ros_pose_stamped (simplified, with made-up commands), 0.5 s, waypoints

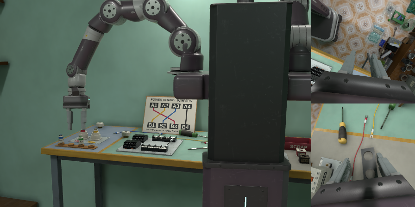R 385 -89 85, -16 57 -81, 98 21 -4, 72. L 66 612 137, -21 -4 -98, -13 99 -1, 42. Base. Camera -1103 137 416, 98 14 -15, 14 -99 -1
right_pose: {position: {x: 0.3851, y: -0.0893, z: 0.0853}, orientation: {x: -0.601, y: -0.736, z: -0.179, w: 0.255}}
right_gripper: {position: 0.0720}
left_pose: {position: {x: 0.0660, y: 0.6123, z: 0.1375}, orientation: {x: 0.067, y: -0.992, z: 0.011, w: 0.106}}
left_gripper: {position: 0.0416}
base: {forward: 0.0000, left: 0.0000, turn_left: 0.000}

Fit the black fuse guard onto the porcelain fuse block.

right_pose: {position: {x: 0.3963, y: -0.0919, z: 0.0201}, orientation: {x: -0.601, y: -0.709, z: -0.240, w: 0.282}}
left_pose: {position: {x: 0.0664, y: 0.6126, z: 0.1374}, orientation: {x: 0.066, y: -0.992, z: 0.011, w: 0.107}}
base: {forward: -0.0002, left: -0.0002, turn_left: 0.000}
